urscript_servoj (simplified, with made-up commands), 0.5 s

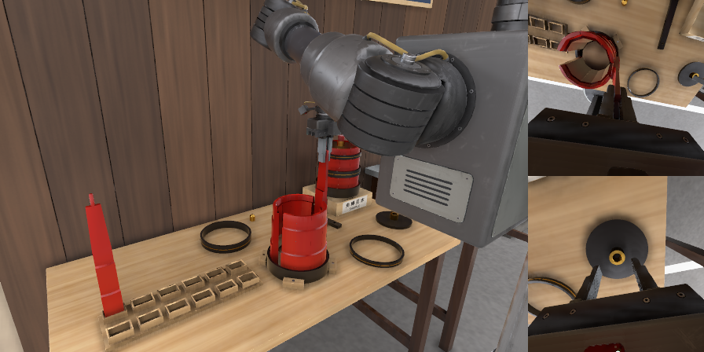R joints 81 49 -124 79 -49 2 -57, 498 -468 76, -1 0 -100, -1 -100 0, 54. L joints 110 -9 -109 86 -69 21 4, 490 -51 344, 0 0 -100, -1 -100 0, 9. Torso joints 825. Base. Camera -191 620 631, 78 -52 -35, -56 -83 0
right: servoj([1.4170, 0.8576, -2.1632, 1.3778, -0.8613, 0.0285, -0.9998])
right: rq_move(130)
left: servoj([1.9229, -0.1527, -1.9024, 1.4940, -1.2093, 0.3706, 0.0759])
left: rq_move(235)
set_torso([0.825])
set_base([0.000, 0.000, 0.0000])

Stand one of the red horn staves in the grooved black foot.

right: servoj([1.4166, 0.8579, -2.1634, 1.3765, -0.8604, 0.0295, -1.0011])
left: servoj([1.8808, -0.1299, -1.9207, 1.5238, -1.1933, 0.3253, 0.0795])
left: rq_move(241)
